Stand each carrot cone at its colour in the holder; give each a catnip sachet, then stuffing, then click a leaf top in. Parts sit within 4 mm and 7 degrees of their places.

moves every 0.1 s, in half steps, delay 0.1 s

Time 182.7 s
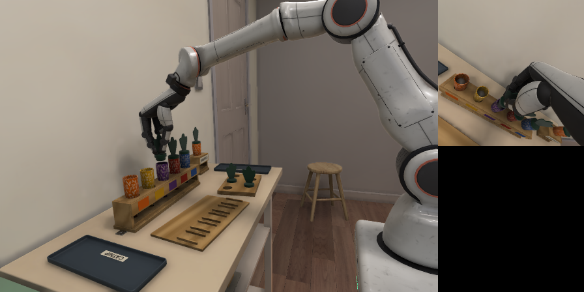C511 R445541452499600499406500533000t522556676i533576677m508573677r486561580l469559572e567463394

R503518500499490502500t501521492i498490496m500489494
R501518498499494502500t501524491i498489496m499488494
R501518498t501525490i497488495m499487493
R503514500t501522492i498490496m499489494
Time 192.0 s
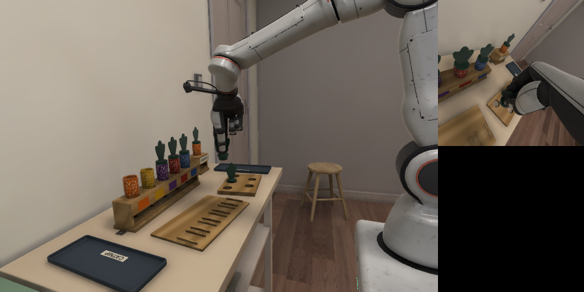C511 R492542460501600500490500600000t521558676i534576678m509576677r486558581l469559573e589454380

R430466465499464502500
R430468465499464502500
R428470466498462503500r499502499
R428472466499462504500
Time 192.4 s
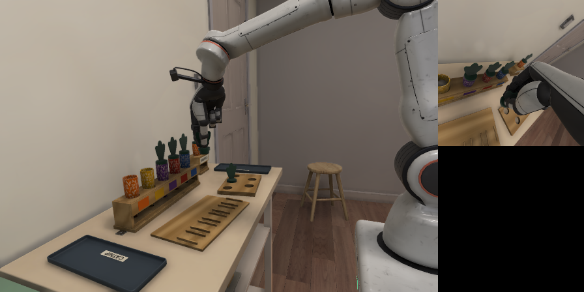C511 R477535453501600500463501593000t521558676i534576678m509576677r486560580l469559573e586455380

R428474466500462503500
R429478464499462502500
R429480464498462503500
R430482465498462503500
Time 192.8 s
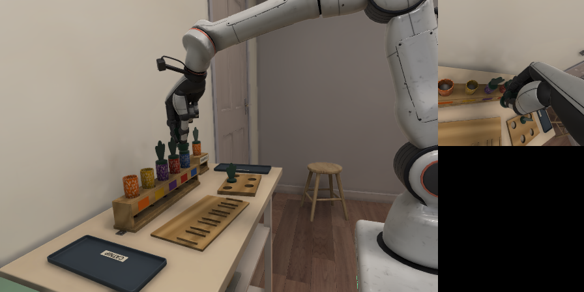C511 R461530445501600500439500579000t521558676i534576678m509576677r485561579l469560573e580456382

R430486465498462503500
R428490466500462503500
R432498470500464503500
R441510471498464503500
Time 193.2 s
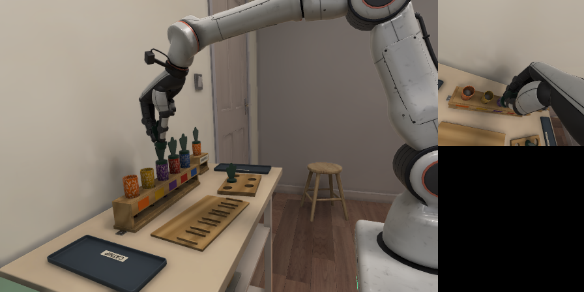C511 R445528437501600501419500559000t521558676i534576678m509576677r485561579l469560573e572459385

R458532479498466503500
R474548487498470503500
R489550494498478503500
R497540500498486503500
